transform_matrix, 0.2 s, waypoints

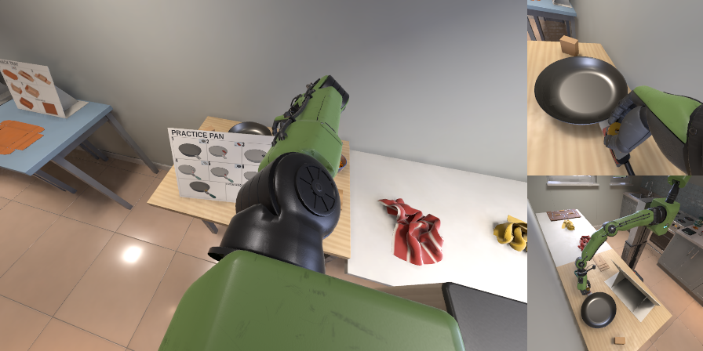R 178 -733 75, 6 30 -95, 72 -68 -16, 22, tips 17 27 124, 24 61 125, 7 67 125, -10 43 55. Base. Head -74 56. Camera 70 -70 700, 15 -54 -83, -96 -27 0
matrix: 0.694 0.717 0.064 0.178 0.673 -0.678 0.297 -0.733 0.256 -0.163 -0.953 0.075; gripper: 0.022; thumb: 0.017 0.027 0.124; index: 0.024 0.061 0.125; middle: 0.007 0.067 0.125; ring: -0.010 0.043 0.055
base: 0.000 0.000 0.000
head: -1.300 0.970

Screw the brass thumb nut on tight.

matrix: 0.758 0.624 0.192 0.175 0.537 -0.763 0.359 -0.732 0.371 -0.169 -0.913 0.074; gripper: 0.007; thumb: 0.016 0.036 0.122; index: 0.023 0.058 0.124; middle: 0.006 0.060 0.123; ring: -0.010 0.042 0.056
base: 0.000 0.000 -0.001
